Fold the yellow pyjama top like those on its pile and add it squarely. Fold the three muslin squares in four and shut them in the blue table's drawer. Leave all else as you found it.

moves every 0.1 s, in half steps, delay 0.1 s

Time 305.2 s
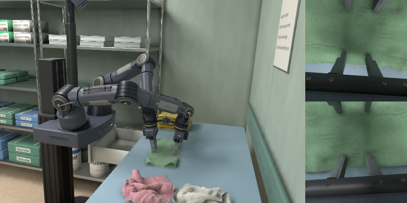C514 R534642551483598503516500599041e475558522 L508642556517599497483500401042e492534618

hold
L499504501
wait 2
R497506503500500500490 L499504501500500500490
R497506503500500500490 L499504501500500500490
R497504503500500500490 L499504501500500500490
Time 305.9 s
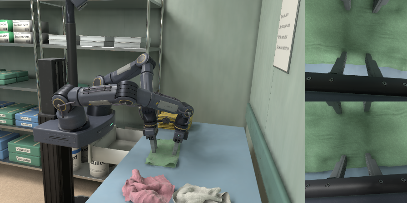C514 R534642551483599503517500599041e475558522 L508642556517599497483500401042e492534618

hold
hold
hold
R496504501500500500493 L498504504500500500493
hold
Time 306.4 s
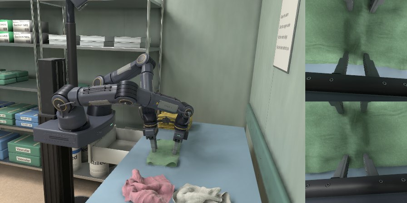C514 R534642551483599503517500599032e475558522 L508642556517599497483500401032e492534618

L499504501
hold
R497506500500500503490 L499504501500500500490
hold
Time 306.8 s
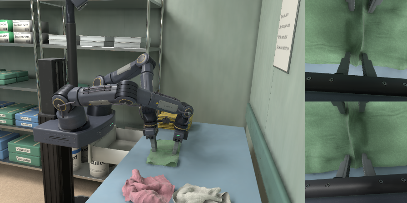C514 R534642551484599503517500599018e475558521 L509642556517599497483500401019e492534618

hold
R496504501500500500500
R496504501500500500493 L497504503500500500494
hold
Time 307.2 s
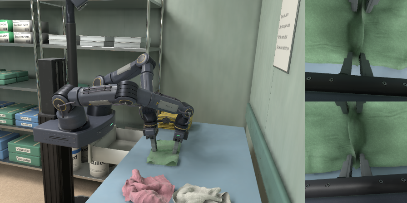C514 R534642551483599503517500599009e475558522 L509642556517599497483500401011e492534618

R497506503
hold
R497504503500500500495 L497506503500500500495
L497506503500500500495
R497506500
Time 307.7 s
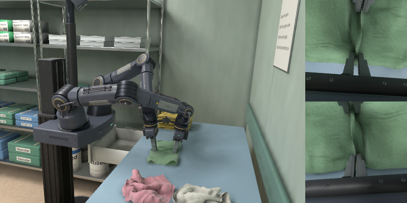C514 R534642551483599503517500599002e475558522 L509642556517598497483500401009e492534618

L497504503
hold
R497504500500500500490
hold
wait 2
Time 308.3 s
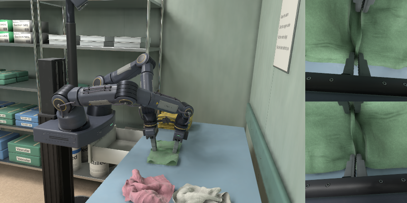C514 R534642551483599503517500599002e475558522 L509642556517598497483500401008e492534618

R496506501 L497506503
hold
hold
R497494500 L497494503
R497482500 L497482503
